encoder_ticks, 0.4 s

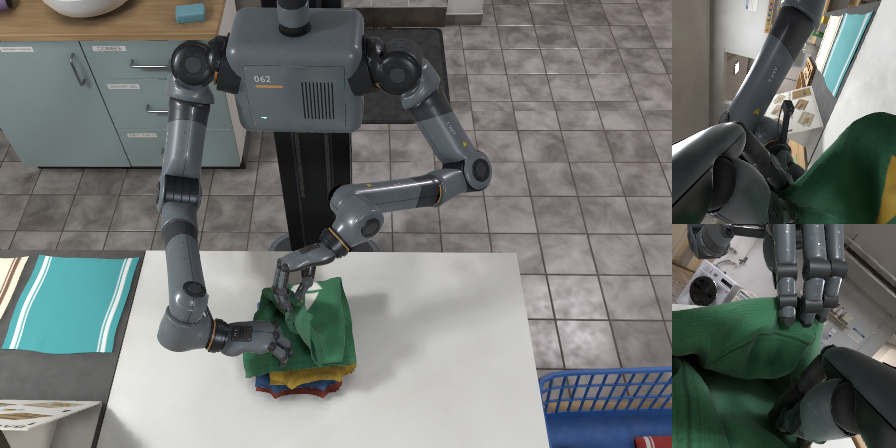R joints 39 14 -13 74 83 -83 -67, 604 -6 78, -2 44 -90, -4 89 45, 0, tips 15 50 122, 24 54 126, 6 53 126, -13 48 121. L joints 18 40 -36 129 34 -44 -29, 543 12 168, 67 -19 -72, -9 94 -33, 0, tips 15 -37 124, 24 -51 125, 6 -52 126, -13 -48 121. Torso joints 717. Base. Camera 1189 176 1284, -60 -6 -80, -6 100 -3
2492,2212,1904,2885,2995,1102,1287,0,15,50,122,24,54,126,6,53,126,-13,48,121,2254,2498,1638,3515,2439,1547,1717,0,15,-37,124,24,-51,125,6,-52,126,-13,-48,121,717,0,0,2048

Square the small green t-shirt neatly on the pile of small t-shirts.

2485,2225,1913,2888,3003,1090,1281,0,23,84,102,22,26,112,6,40,118,-13,48,121,2255,2498,1637,3514,2439,1548,1717,0,23,-77,103,22,-26,112,6,-38,118,-13,-48,121,718,0,0,2048
